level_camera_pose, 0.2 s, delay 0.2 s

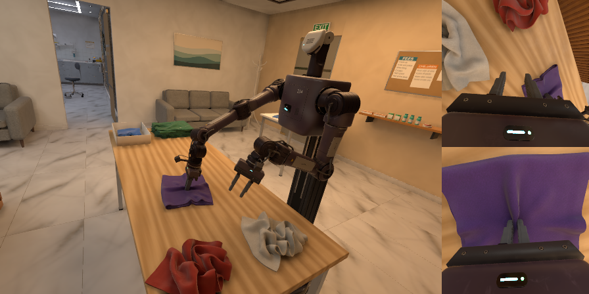R -110 604 936, -20 98 -6, -28 0 96, 9. L 113 461 721, -40 91 -13, -90 -37 22, 40. Base. Camera 1423, 4 36 93, 99 -11 0
R473651484480598494472500596009 L528615430460591487410463522040 B500500500

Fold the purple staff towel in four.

R472649483479598494472500596005 L528616430460591487410463522040
